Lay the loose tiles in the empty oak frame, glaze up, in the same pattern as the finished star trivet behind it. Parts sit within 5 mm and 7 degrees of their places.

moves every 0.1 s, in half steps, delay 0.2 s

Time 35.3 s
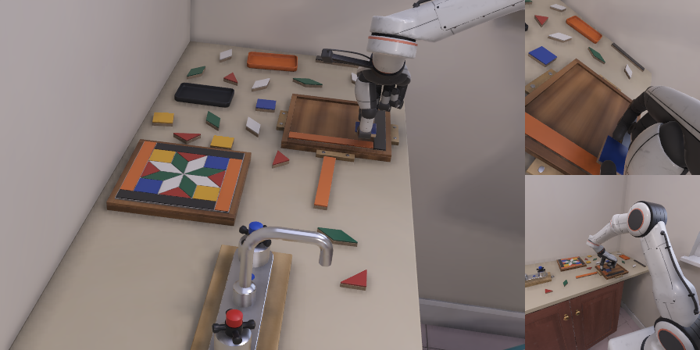C533 R565682587500600499515501599021t524538655i524596657m509564589r486560580l469559572e659576542

hold
R502500499
hold
hold
R503500500500500503500
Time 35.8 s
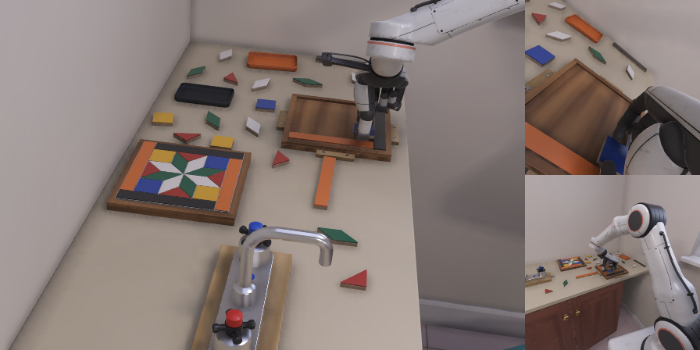C533 R564684589499600500515500599021t524538655i524596657m509564589r486560580l469559572e658576543

R503504500501500504500
R503508500501502504500
R503510500
R504508499
R507502496t501511496i502490496
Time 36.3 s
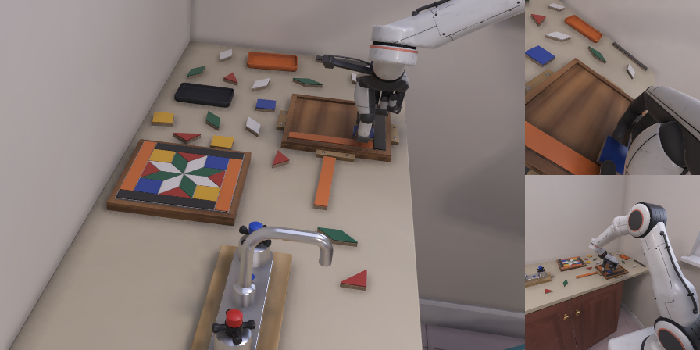C533 R564686589497600500515500599021t524538655i524596657m509564589r486560580l469559572e658576543

Rt500504499i500496499
Rt500499500i500501500
Rt500498500
Rt500497500i500503500
Rt499496500i499505500m500499504r500499502l500499502
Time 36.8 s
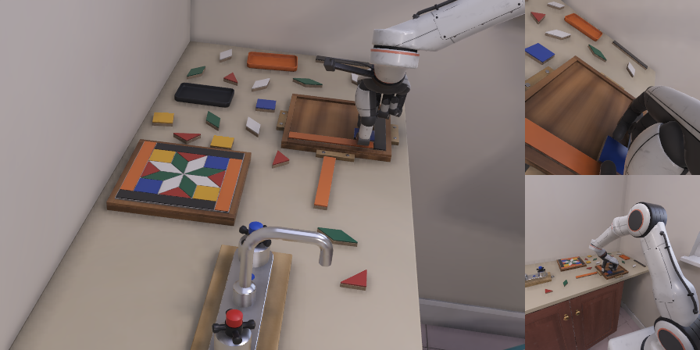C533 R565687588497600500515500599021t524537655i524596657m509564589r486560580l469559572e658576543

Ri499504500m500499508r501496505l501496504
Rm500499508r500498508l500499506
Rt500499499m500500509r500499506l501499504
Ri500499499m500500508r500500504l500501505
Rm500500507r500500503l501498506
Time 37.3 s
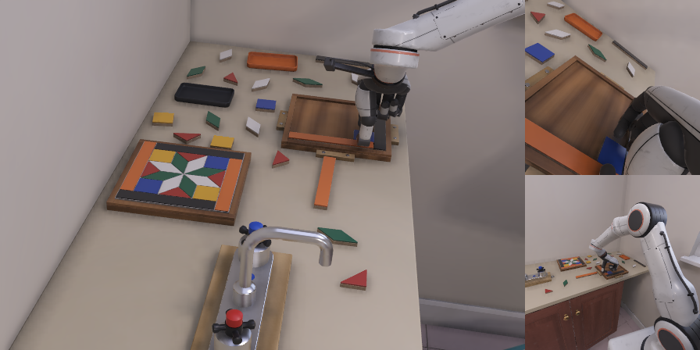C533 R565687588497600500515500599027t523533655i523601657m509562600r486558587l469557578e658576543

Rr500500503
Rr500500503l501499504
Rr500500503
Rr500500503
hold
R502490499
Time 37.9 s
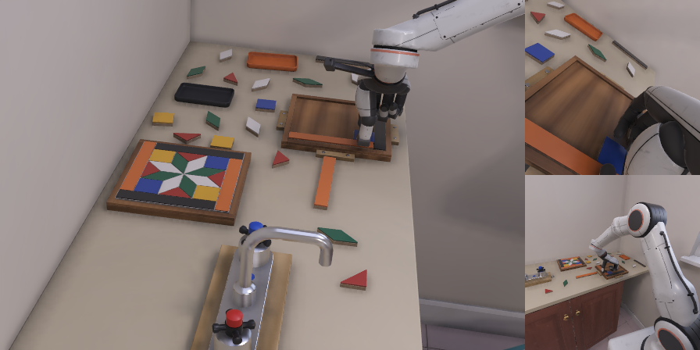C533 R565687588497600500515500599027t523533654i523600656m509562605r486557593l470556585e658576543

R500478500t499498502i499502502
R495458497500498500500t497493511i498508512
R488444492501498502500t497490518i498513521
R465440474504494505500t502488519i499511518
R440446456508490509500t502493511
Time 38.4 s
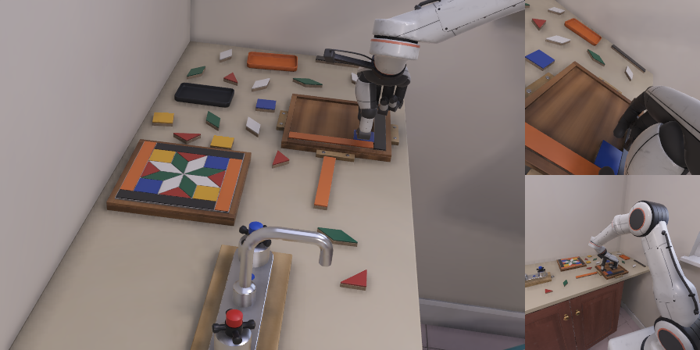C533 R563679587497600501514500599038t521526665i521609669m509562605r486557594l470556585e660574542

R424464444511488509500t500497504
R420482442509488511500t500500501
R423492445507488512500t501499500
R435496453507490512500t499499500
R452496464505492509500
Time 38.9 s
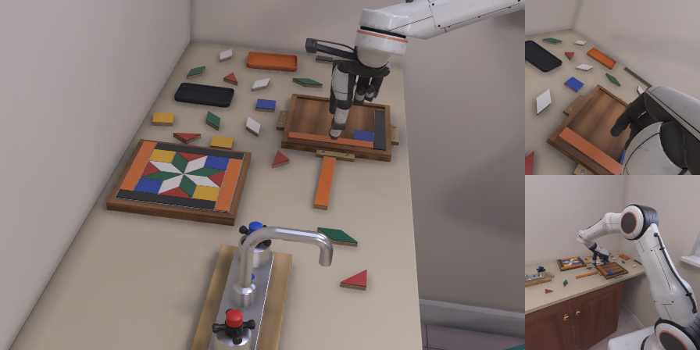C533 R543670574488599508505493600048t523519677i521614678m509562605r486557594l470556585e653579536

R468494477504494507500
R485496489
hold
hold
hold
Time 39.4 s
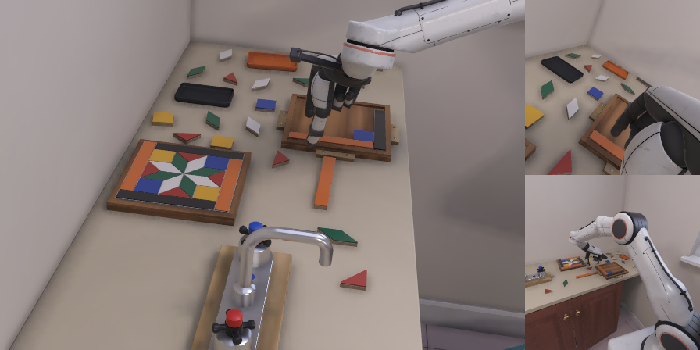C533 R535670568483598510501490599048t521519676i521614678m509562605r486557594l470556585e650583533

B503499500
B512497500
B525495500
B538492500
B548489500
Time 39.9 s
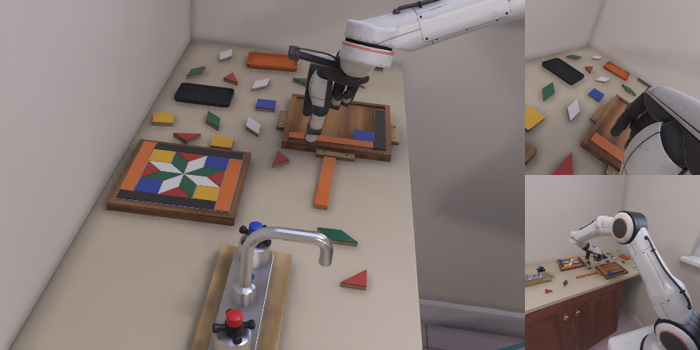C533 R531669571483598510501490599048t521519676i521614678m509562605r486557594l470556585e646582536

B555487500
B560486500
R501498502 B561486501
B559487501
B553488500
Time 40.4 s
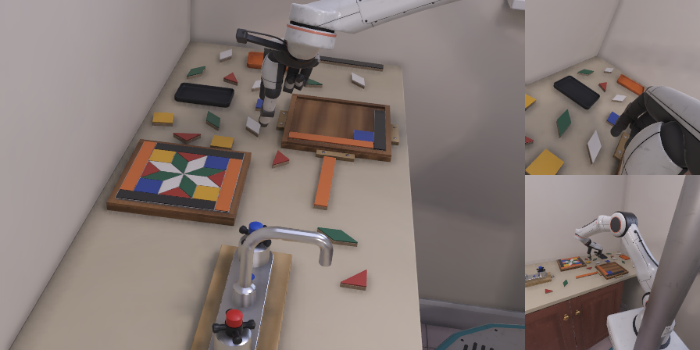C533 R506670589483598510501490599048t521519676i521614678m509562605r486557594l470556585e621582554

B545490500
B536492500
B523495500
B510498500
hold
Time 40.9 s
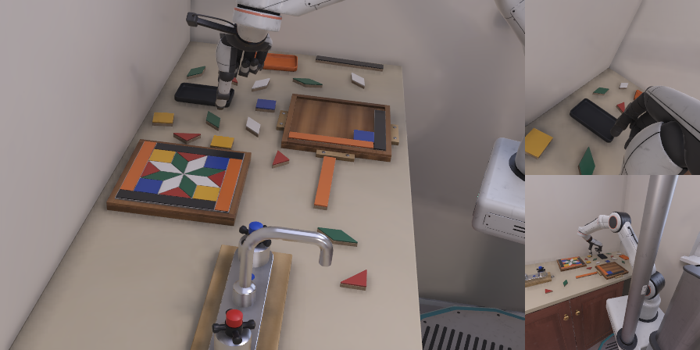C533 R487670602483598510501490600048t521519676i521614678m509562605r486557594l470556585e603582567

hold
hold
hold
hold
hold
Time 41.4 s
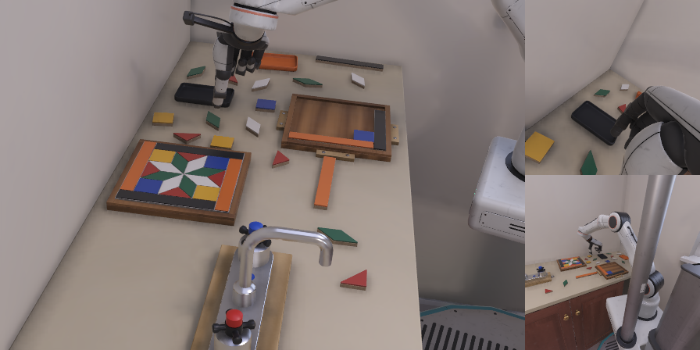C533 R487670602483598510501490599048t521519676i521614678m509562605r486557594l470556585e602582567

R492500494501498502500
R480504485503496503500
R467506476502496506500
R456506469504494507500
R449510464505492509500
R447518461506492510500
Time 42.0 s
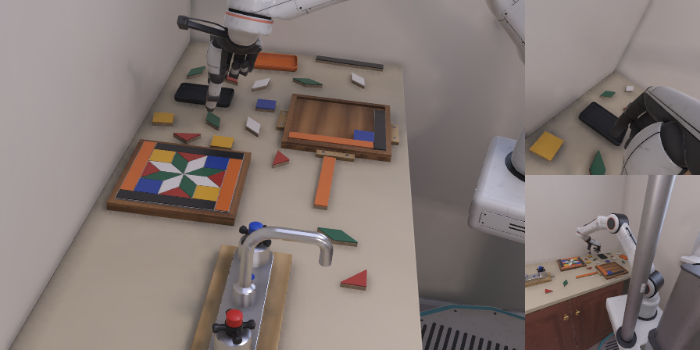C533 R481671598480597511498488599048t521519676i521614678m509562605r486557594l470556585e598587565

R452524464506494510500
R463530474504494507500
R477530485501496507500
R492524494
R502512499
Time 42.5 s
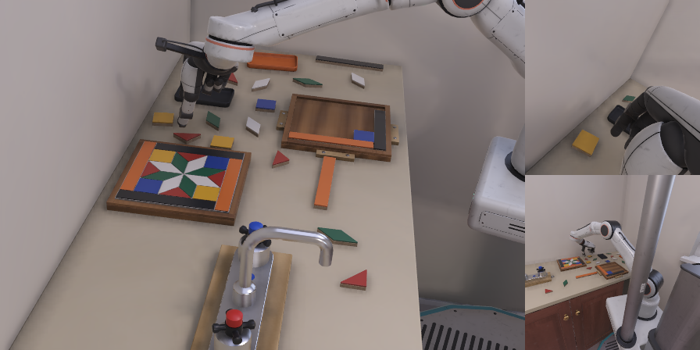C533 R468677590474595514493483598048t521519676i521614678m509562605r486557594l470556585e591596561

hold
hold
hold
hold
R501508502
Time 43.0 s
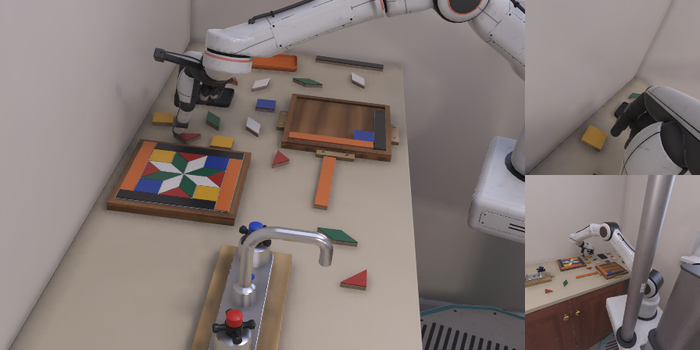C533 R467680589472595514493483598048t521519676i521614678m509562605r486557594l470556585e591596561

R501518502
R501522502
R503514500
R508506506
R515500511
R521496522
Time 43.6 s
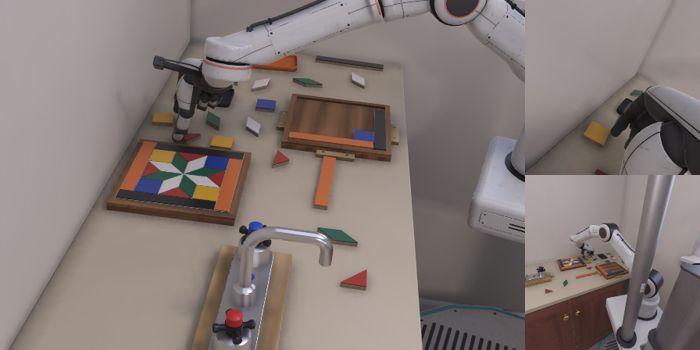C533 R467684589472595514493483598048t521519676i521614678m509562605r486557594l470556585e590597561

R527496529
R531498531
R529496528
R518494519
R508490506
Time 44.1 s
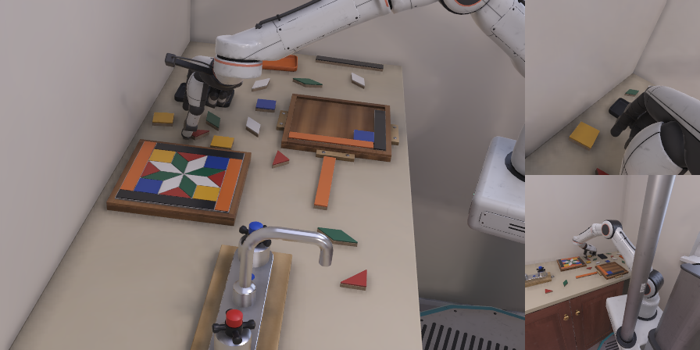C533 R473684596471595514493484598048t521519676i521614678m509562605r486557594l470556585e594591564

R503480500
R502472499t501502499i500497497
R503472497500500497500t501506493i500492487
R505480496498500494500t502511485i502488479
R505488493495502491500t501508483i502490482
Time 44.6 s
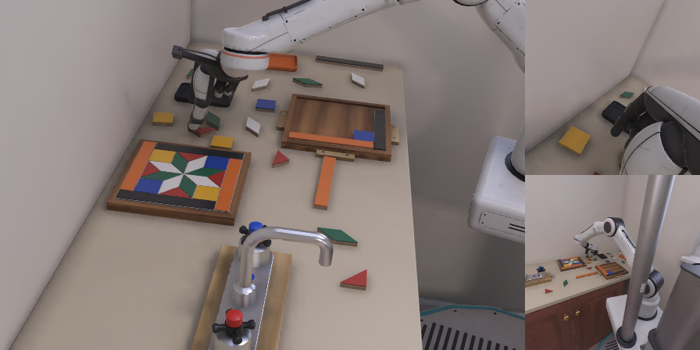C533 R474680597472595514493483598046t521520676i521612676m509562605r486557594l470556585e596589564

R505494493494502490500t499502492i502490491
R505500491495502488500t500504492i501492498
R507500489495502488500t501509495i500495500
R505502488493502488500t500503497i500499499l500500499
R505502491493502488500t501508497i502492497m500500497r500500497l500500497
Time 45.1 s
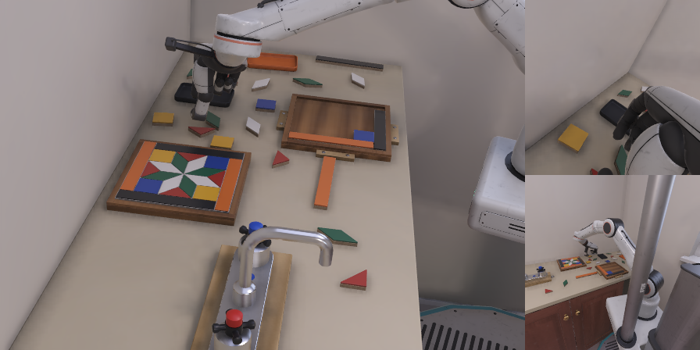C533 R475678594481598511493488599026t523531658i524595656m509562605r486557594l470556585e593592564

R506504492493502488500t500499499i500498500m500499500r499500500l501500500
R507506489494502490500t501500499m500500501r500500501l501500501
R507508489494502490500t501503500
R507512489493502488500t501508498i501494498m500500498r500500499l500500499
R506516492492502491500t501503500i500501500m499500500r499500500l500499500
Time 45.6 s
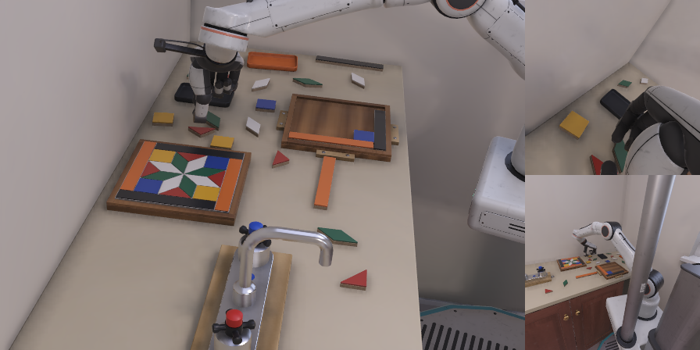C533 R477680591492600505495495600019t524536655i524592656m509562605r486557594l470556585e590597564

R505518493494502492500t500501500m500500501r499500500l500499500
R505516496m500500502r500500501l500500501
R503514500
R503506500500500500500
hold
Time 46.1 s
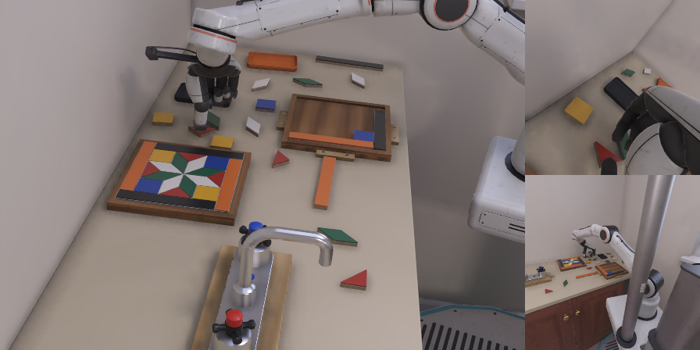C533 R478685589499600500496500600015t524541654i525593656m509562606r486557594l470555585e587601564

hold
hold
R504510502500506500500
R504522502500512500500
R504524502500510500500
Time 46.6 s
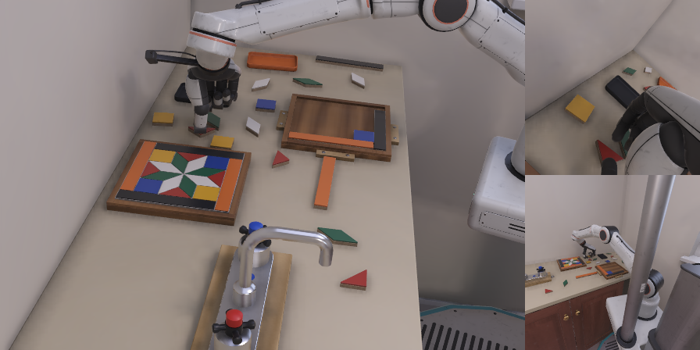C533 R478687589499600500499500600015t524541654i524593656m509562606r486557594l469555585e586602564

R503514500
R504504502
hold
hold
R503498500t500504500i500498500
